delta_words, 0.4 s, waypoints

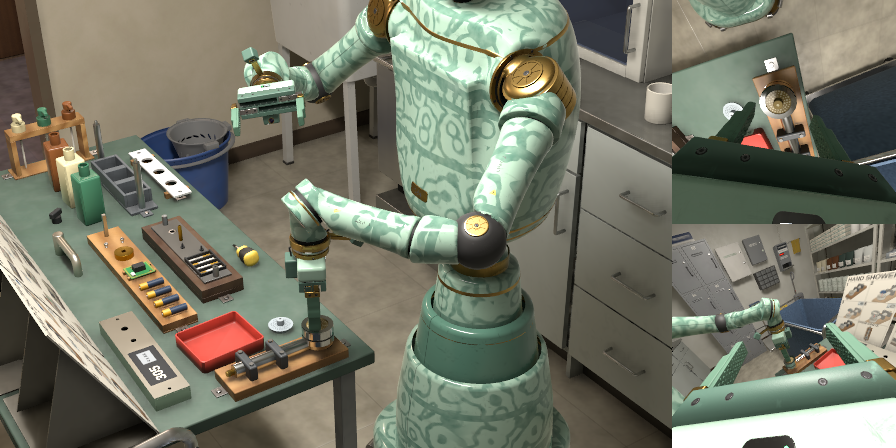R -155 879 1904, 7 7 -100, -99 12 -6, 110. L -76 1115 1632, 0 100 0, 4 0 -100, 77. Base. Camera 1220, -2 50 87, 100 3 0

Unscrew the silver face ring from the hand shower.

R right 0 tipaway 0 L right 4 down 22 away 8 tipaway 0 close 8 B500500500
